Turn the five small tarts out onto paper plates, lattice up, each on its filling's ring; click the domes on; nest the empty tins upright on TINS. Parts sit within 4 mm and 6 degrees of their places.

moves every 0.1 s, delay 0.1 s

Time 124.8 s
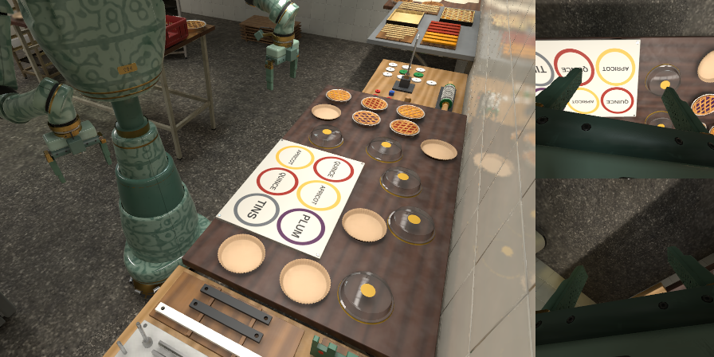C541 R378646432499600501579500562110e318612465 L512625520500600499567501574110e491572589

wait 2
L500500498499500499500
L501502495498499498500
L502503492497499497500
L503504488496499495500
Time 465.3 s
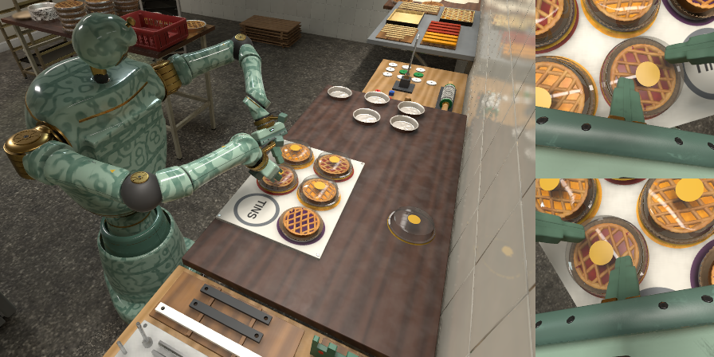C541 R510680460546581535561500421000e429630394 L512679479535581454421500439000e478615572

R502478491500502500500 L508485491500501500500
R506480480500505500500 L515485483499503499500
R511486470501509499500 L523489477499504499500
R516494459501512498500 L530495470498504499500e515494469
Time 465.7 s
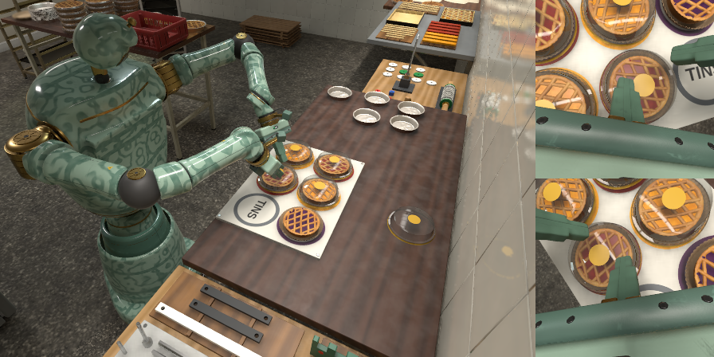C541 R512673454548581532556500417000e427626391 L516673473534581453419500442000e481612566

R519500450501514498500 L534498465498504499500
R521503446501515498500 L535499464498505498500
R521503446501515498500 L535499464498505498500
R520503447501515498500 L535499465497505498500
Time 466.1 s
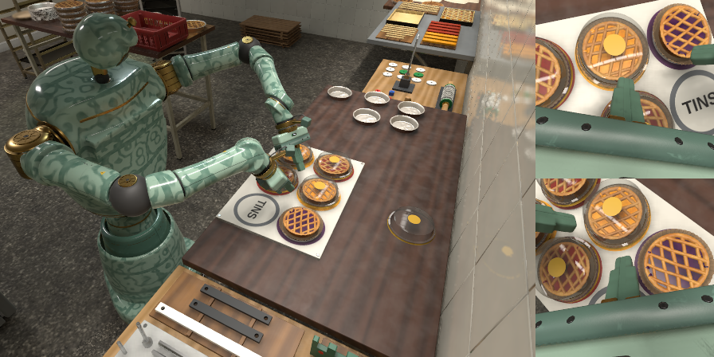C541 R520673432556579523538500407000e425627385 L531673458532579448415500447000e487612550

R519503448500514497500 L533499466497504498500
R517503455500513497500 L529500471498504498500
R514502463501511498500 L523500477499503499500
R509501475500507499500 L516500485499502499500
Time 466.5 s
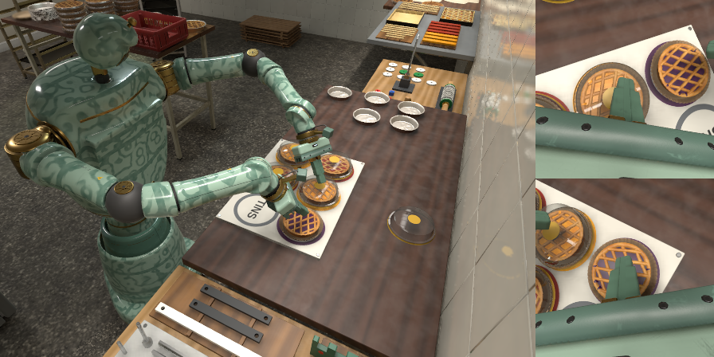C541 R528674411563577512518500402000e424629384 L544672444529577444412500453000e490618534

R505501485500504499500 L510500491
R502500493500503499500 L505499496
L501499499
R500499500
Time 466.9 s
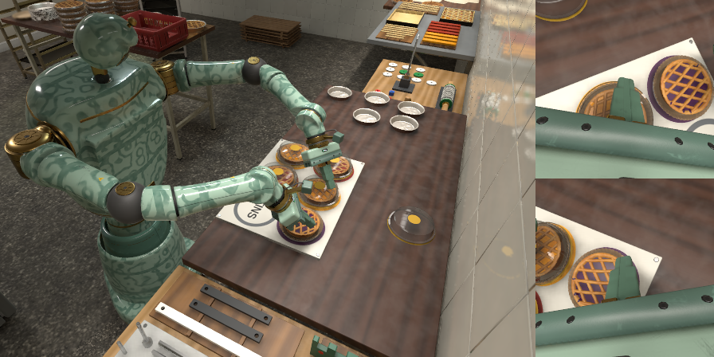C541 R530674405564576508512500401000e424629384 L548672440529577443411500454000e491619530

hold
hold
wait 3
B501501500
B503501500
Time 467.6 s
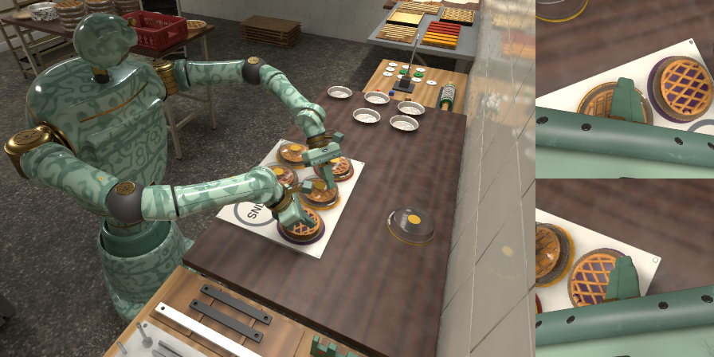C541 R530674405564576508512500401000e424629385 L548672440529577443411500454000e491619530

B505502500
B506503500
B507503500
B508504500
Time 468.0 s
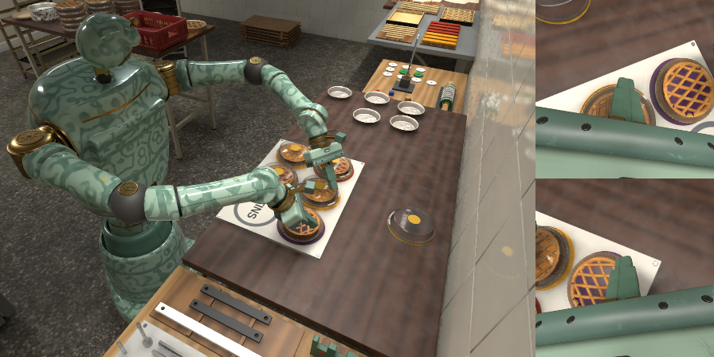C541 R532675405564576508512500401000e427629384 L551672440529577443411500454000e494619530

B509504500
B511505500
B512506501
B513506500
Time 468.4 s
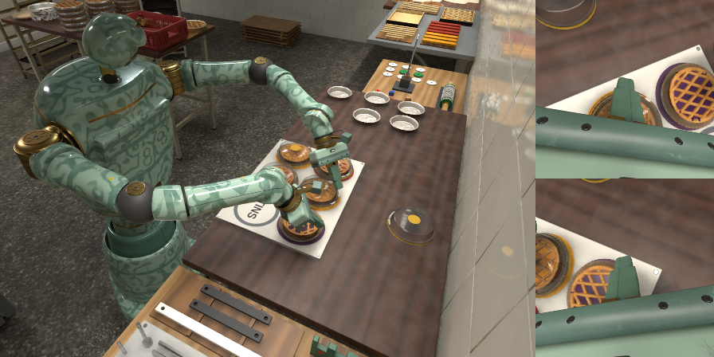C541 R537674405564576508512500401000e432629384 L555672440529577443411500454000e499619530

B514506500
B516507500
B517508500
B517508501
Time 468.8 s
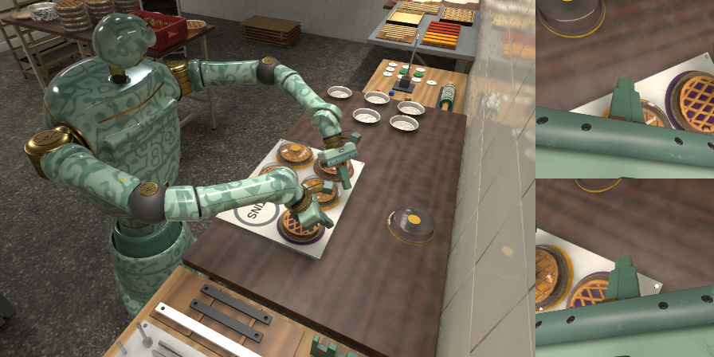C541 R544674404564576508512500401000e440629384 L562672439529577443411500454000e506619529

B517508501
B518509500
B519509500
B520509500
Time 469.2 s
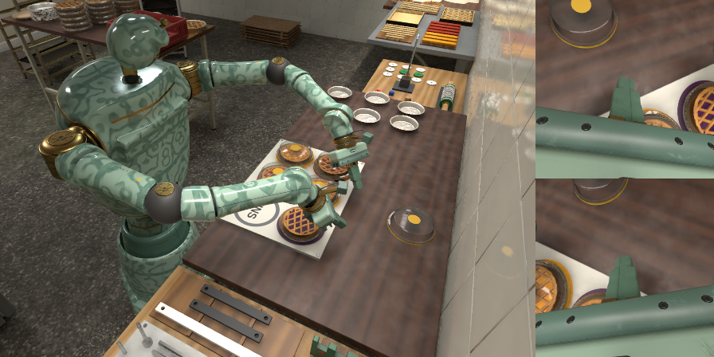C541 R553674404564576508512500401000e448629384 L571672439530577443411500454000e515619529

B520509500
B520509500
B520509501
B520510501
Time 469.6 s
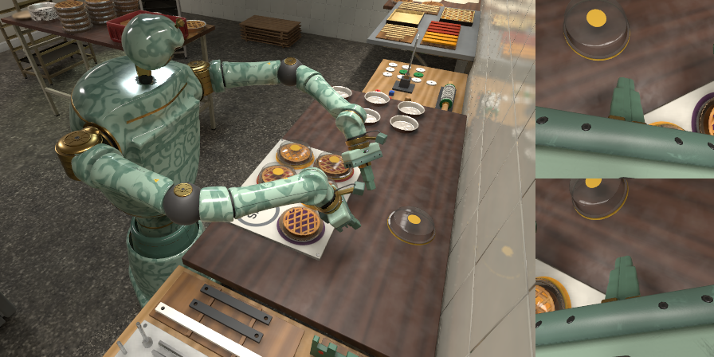C541 R563674404564576508512500401000e458629383 L581672439530577443411500454000e524619529

B520510500
B520509500
B520509500
B520509500
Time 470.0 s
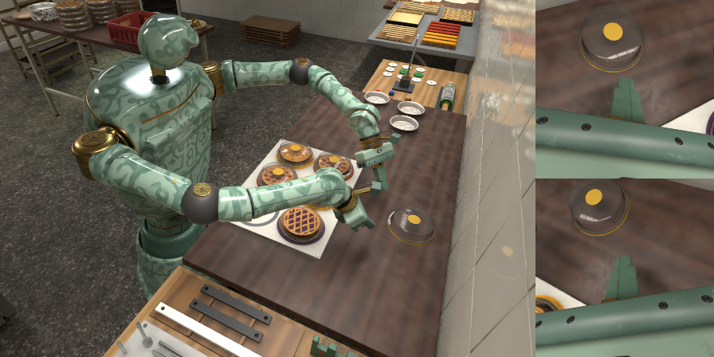C541 R572674404564576508512500401000e468629383 L591672439530577443411500454000e534619528

B519509500
B518508501
B517508501
B517508500
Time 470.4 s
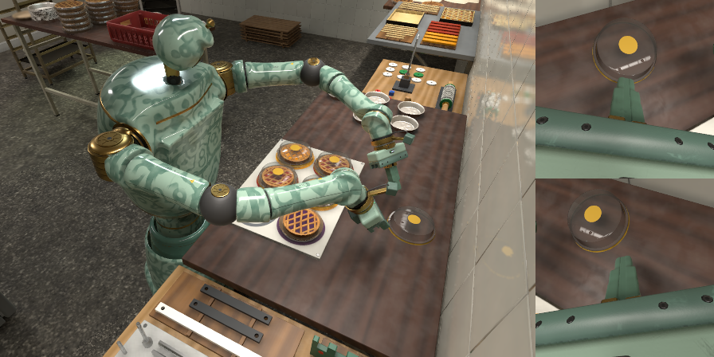C541 R582675403564576508513500401000e477629382 L600673438530577443411500454000e542619528

B516508500
B515507500
B514506500
B514506500
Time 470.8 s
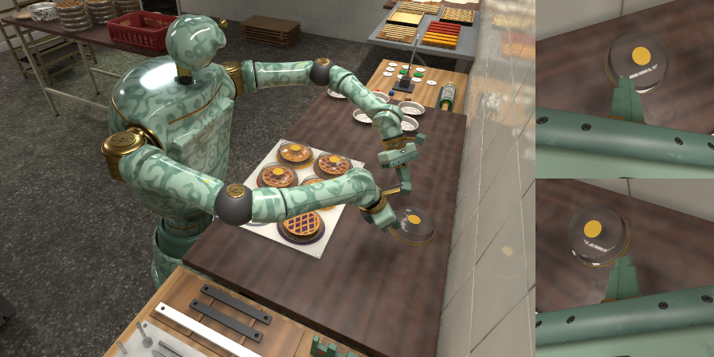C541 R589675403564576508512500401000e484629382 L607673438530577443411500454000e550619528

B512506500
B511505500
B510504501
B508504501
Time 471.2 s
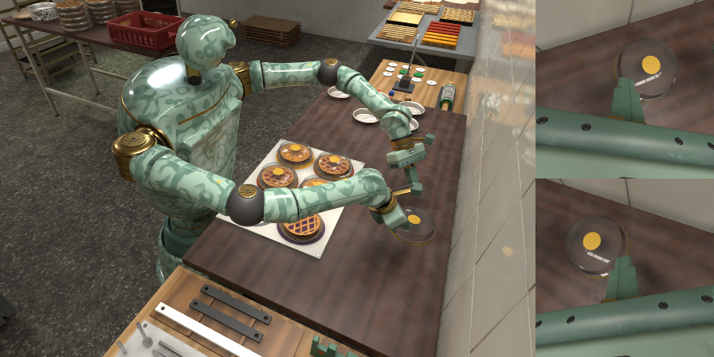C541 R595674403564576508513500401000e490629382 L613672438530577443411500454000e555619528

B506503500
B505503500
B504502500
B503501500
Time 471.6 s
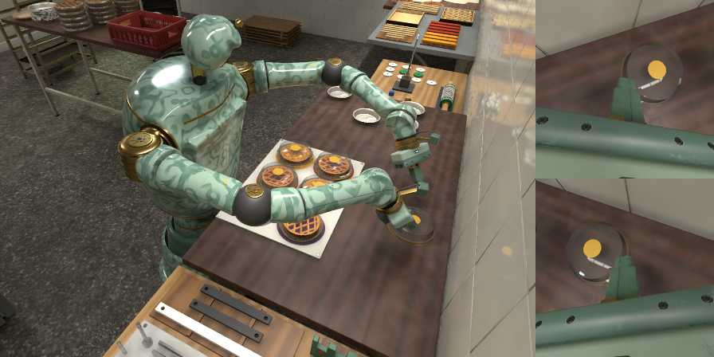C541 R598674403564576508513500401000e492629382 L616672438530577443411500454000e558619528

hold
hold
hold
R500505500 L499505500
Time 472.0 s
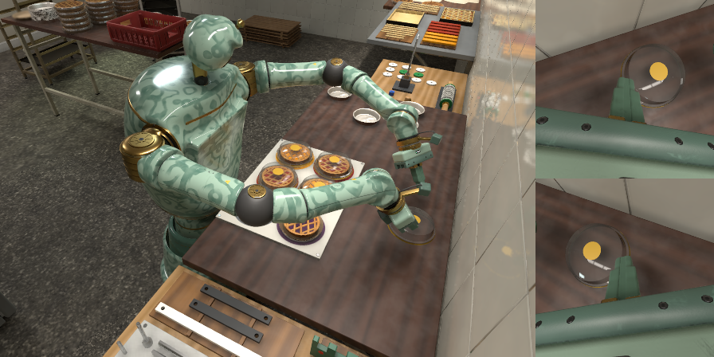C541 R599674403564576508513500401000e493629382 L616672438530577443411500454000e558619528

R500512500 L499512499
R501520501 L500520498
R501525501 L500524497
R501525500 L499525498
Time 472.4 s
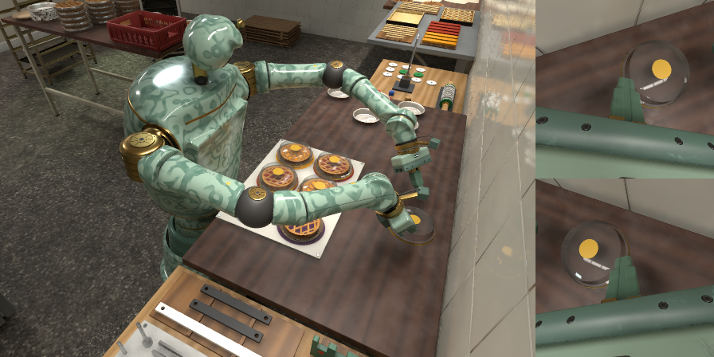C541 R599681403564576508513500401000e493634383 L616679437530577443411500454000e558624526

R500522500 L499521498
R500515502 L499515498
R500509503 L498509498
R501504504 L497504496
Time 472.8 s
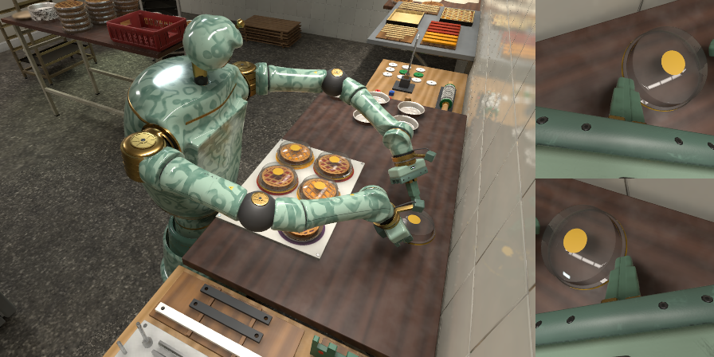C541 R599690403564576508513500401000e494638385 L616688436530577443411500454000e558628524

R502501505 L497501495
R502500504 L497500496
R501499505 L497499497
L497499497
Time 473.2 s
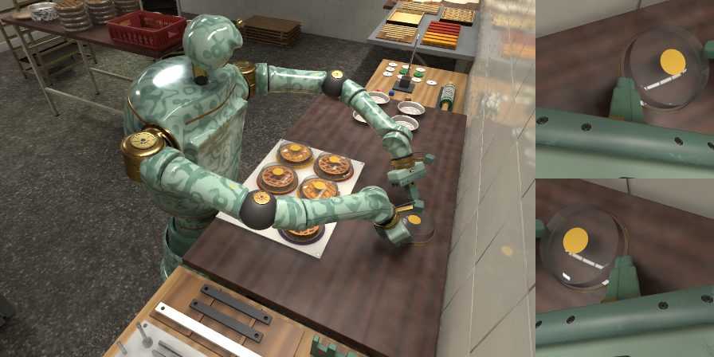C541 R600690404564576508512500401000e494638387 L616688435530577443412500453000e558628523

hold
hold
hold
R500497503 L498497498
R500495503 L497495497
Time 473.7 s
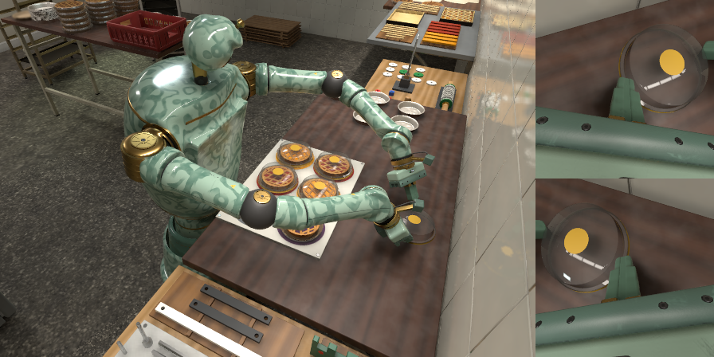C541 R600690405564576508512500401000e495638387 L615688435530577444412500453000e558627523

R498492500500498500500 L495492495
R495489496500497500500 L491489492499499500500
R491486490501496500500 L485486487499497500500
R487485483501494500500 L479485482500495500500
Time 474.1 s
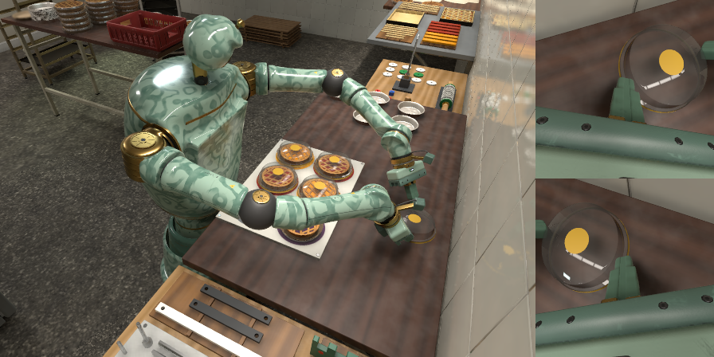C541 R599687403564577509515499401000e493636383 L613685433531577444413500452000e558624523

R482485477500492500500 L473485476500493500500
R479486472500490499500 L469486472500491500500
R477486471500490499500 L467486470499491500500
R477486470501490500500 L465487469499491500500
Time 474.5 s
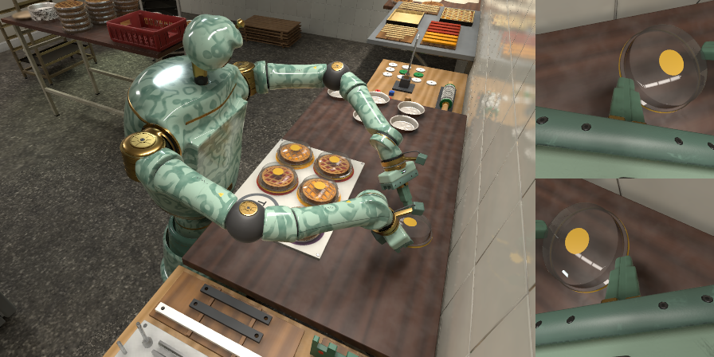C541 R591682392562577516526499403000e484634370 L602680423537577448419500442000e557616516

R477486470501489500500 L465487469500491500500
R478487471500490500500 L467487470500491500500e490483468
R480488475500491500500 L471488473499492500500
R484490481500492500500 L475490478499493500500
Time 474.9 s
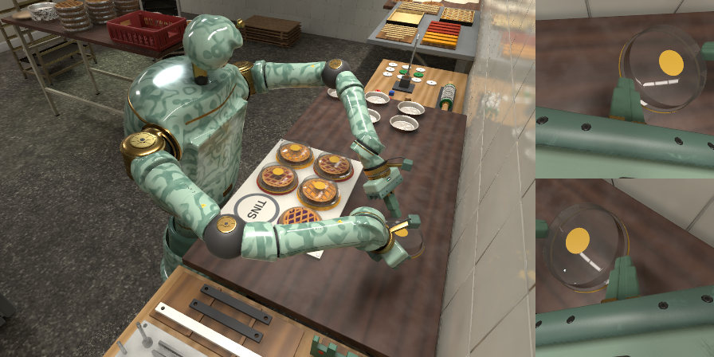C541 R581677379559577524539499408000e476632361 L588675411544577454428500431000e553610504

R488493487500494500500 L481492485500495500500
R492495492501496500500 L488494489500497500500
R496497497 L494497494
L497498498
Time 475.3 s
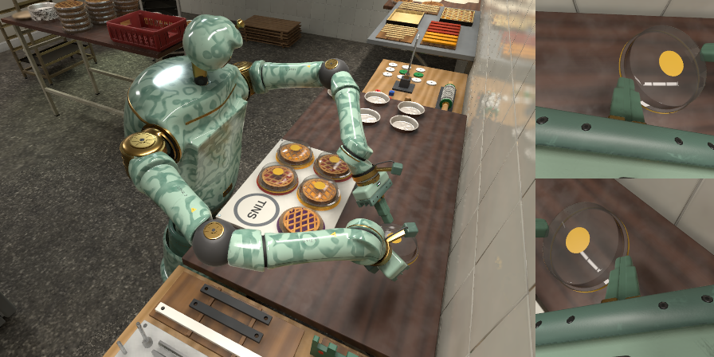C541 R577674373558576529546500411000e473632359 L581672405547577457432500426000e551608498

hold
hold
hold
B498500500
B490500500
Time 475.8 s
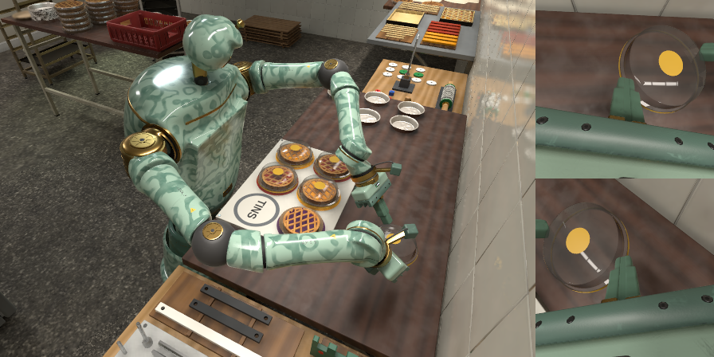C541 R577674373557577529546500411000e473632359 L581672405547577457432500426000e551608498

B477500500
B464500499
L496496501 B454500499
B446500499
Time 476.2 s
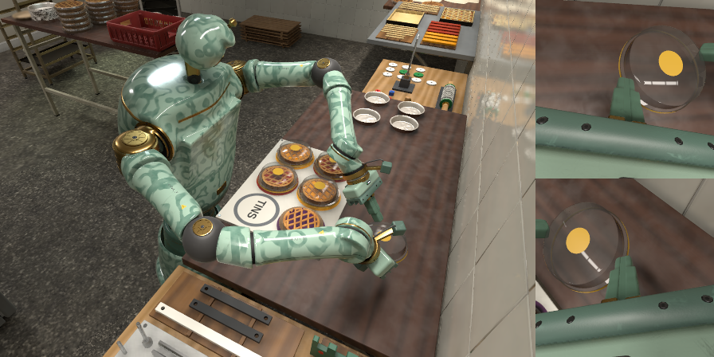C541 R567674378557577529546500411000e460632365 L571672410547577457432500426000e538608504

B440500500
B437500500
B437500499
B441500499
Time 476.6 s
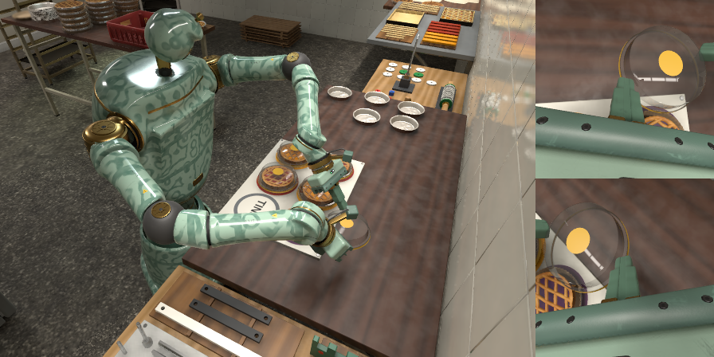C541 R543674390557577529545500411000e436632378 L547672422547577457432500426000e514608517

B446500499
B454500499
B465500499
B477500500
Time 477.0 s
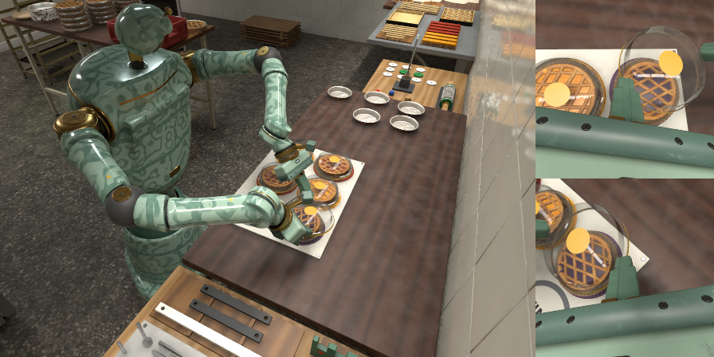C541 R523674400558576529545500411000e418632387 L527672432547577456432500427000e496608526

B489500500
hold
hold
hold
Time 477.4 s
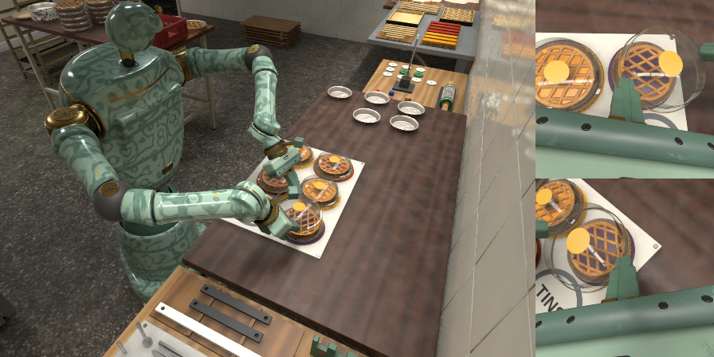C541 R519674402558577529545500411000e415632388 L524672434547577457432500427000e494608527

hold
R499498502
hold
hold
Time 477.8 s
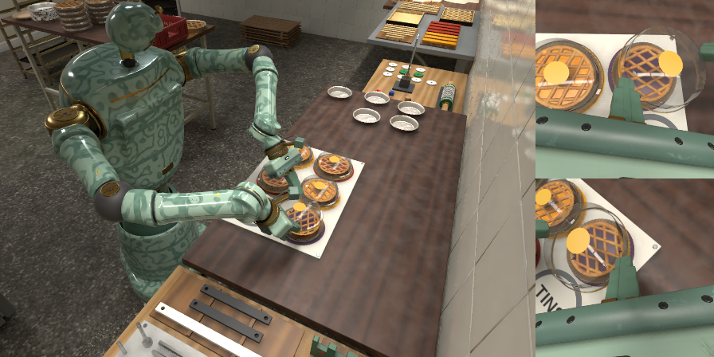C541 R519674402557577529545500411000e415632388 L523672434547577457432500427000e494608527

hold
R500503501500500500500 L500503501
R501507502 L501507502
R503512503 L503512503
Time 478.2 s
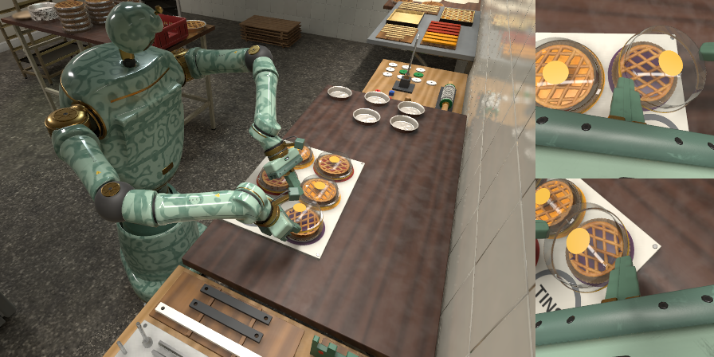C541 R519676402557577529545500411000e416633388 L524674434547577456432500427000e494609527

R504515503 L504515503
R504513503 L504514503
R503509503 L502509502
R501504503 L500504500
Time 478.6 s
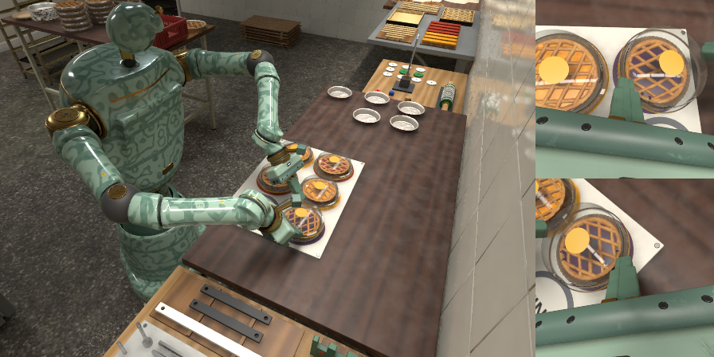C541 R521682402557577529545500411000e417636390 L526680436547577457432500427000e495612528

hold
hold
hold
R500500504 L499500498
R500501504 L499501498
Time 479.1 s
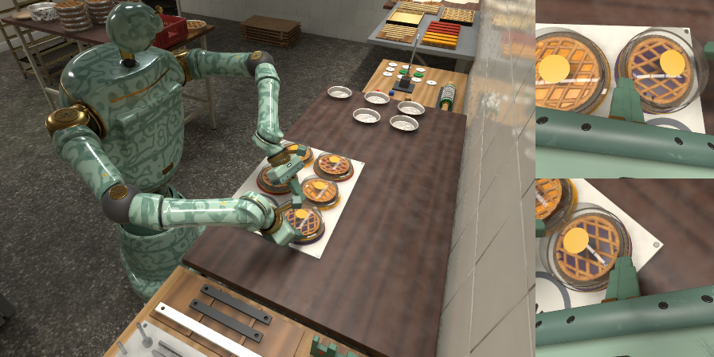C541 R521682402558577528545499410000e417636390 L526680436547577457432500426000e495613528

R500503504 L499503498
R500504505 L499503498
R500503505 L498502498
R500501504 L498501499
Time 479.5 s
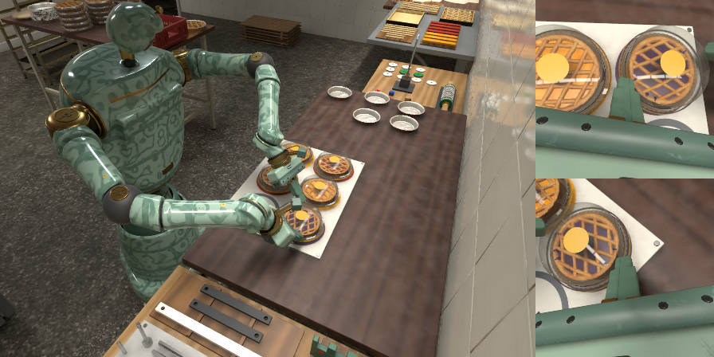C541 R521684402558577528545499410000e417637391 L526682436547577457432500426000e495614527

R500500502 L498500500
R500499500 L499499502
R499498497 L499498504
R498497495 L500497506
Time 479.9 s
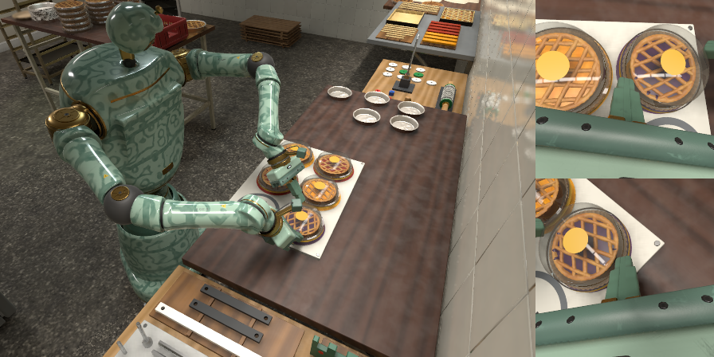C541 R521684402557577529545500411000e418637391 L526682437547577456432500427000e496614529

R499497496
hold
hold
hold
R499495500 L499494501
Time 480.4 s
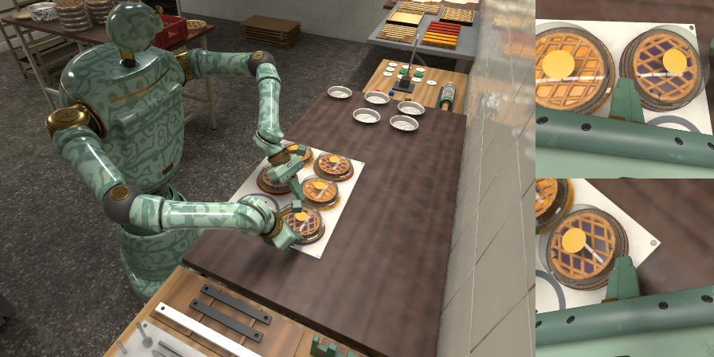C541 R521684400557577529545500411000e418637391 L526682438547577456432500427000e496613530

R499490501 L500489500
R500486503499498501500 L500486497501502500500
R501485507499495502500 L500486494502504501500
R504490513498492503500 L501490488503507503500
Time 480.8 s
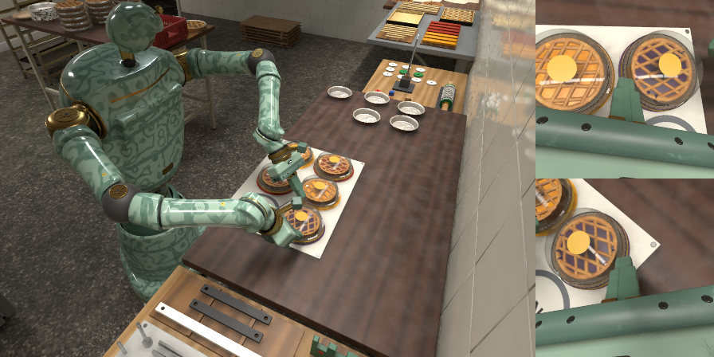C541 R521679401556577530547500412000e419634391 L526678437546577456430500428000e496611529

R505497518497489504500 L501496483504510504500
R505501518497490504500 L500501482503509503500
R503503515498493503500 L499504486502507502500
R502504509499496502500 L499505491
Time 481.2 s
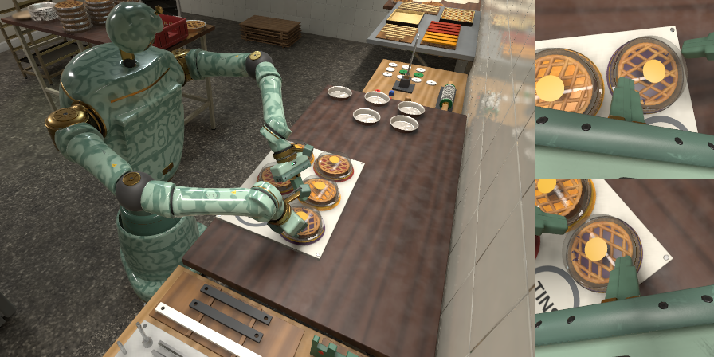C541 R524679408547581534559500419000e426631398 L526677430536581455422500437000e494614524

R501505504 L499505496
R500505502 L499505499500500500500
R499506501 L500505500
R499509501 L500507500
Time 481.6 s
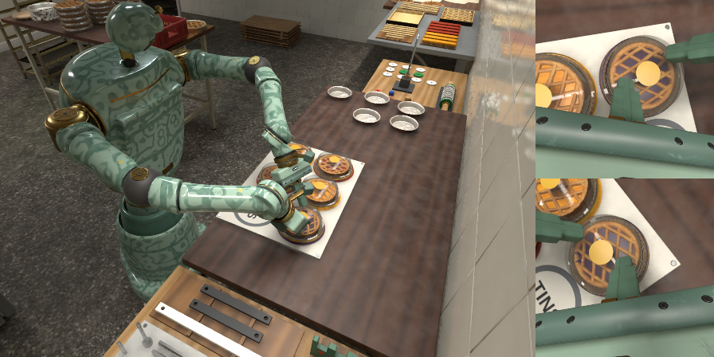C541 R524680410546582535561500421000e427632400 L526678428535582455421500439000e493616522

R500512501 L501510500
R500513502 L501511500
R500514502 L501512500
hold
